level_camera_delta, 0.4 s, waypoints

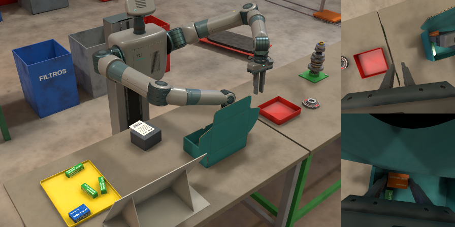R 300 1244 1492, 16 97 -21, -80 0 -61, 78. L 453 1057 1708, 5 100 -8, -87 0 -49, 24. Base. Camera 1266, 0 57 82, 100 1 0

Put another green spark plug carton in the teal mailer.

R481408491500500500500 L500500500500500500500 B500500500
